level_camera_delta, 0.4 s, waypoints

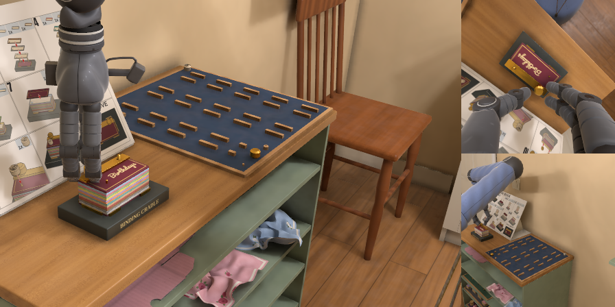R -183 454 814, 0 100 -1, 10 -1 -100, 27, tips 0 -25 177, 15 24 178, -15 24 178. Camera 1346, 3 46 89, 100 -7 0

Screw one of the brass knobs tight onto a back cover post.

R501498494500423501499t500500500i500500500m500500500
